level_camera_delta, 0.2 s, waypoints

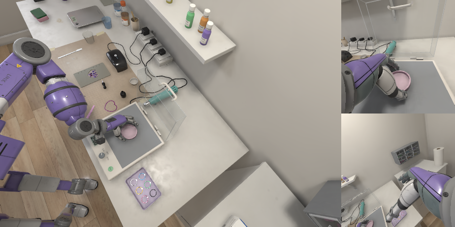R -158 331 -188, 17 59 79, 98 -1 -20, 96, tips 15 -12 123, 21 106 124, 4 106 125, -13 107 122. L -124 727 230, 40 90 -18, -51 5 -86, 70, tips 16 -8 124, 23 -97 127, 7 -89 125, -10 -42 57. Camera 778, 9 90 42, 99 -10 0

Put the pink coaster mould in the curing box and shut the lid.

R500500500 L500501500500500500485t500496500i500499500m500502500r500500501
